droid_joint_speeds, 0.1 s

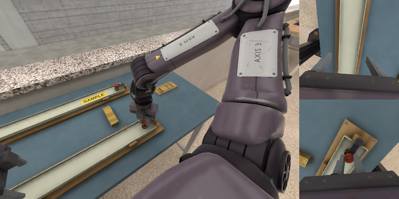R joints -33 134 27 130 -56 18 -141, 377 -251 53, 0 0 -100, -87 -49 0, 22. L joints 129 41 -120 117 -75 24 64, 430 176 114, 0 0 -100, 99 -12 0, 92. Torso joints 770. Base. Camera 117 -54 525, 53 -47 -70, -66 -75 0

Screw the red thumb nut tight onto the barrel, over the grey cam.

[-0.07, -0.13, 0.11, 0.00, -0.15, -0.05, 1.94, 1.00, 0.00, 0.00, 0.00, 0.00, 0.00, 0.00, 0.00, 0.16, 0.000, 0.000, 0.000, 0.00]
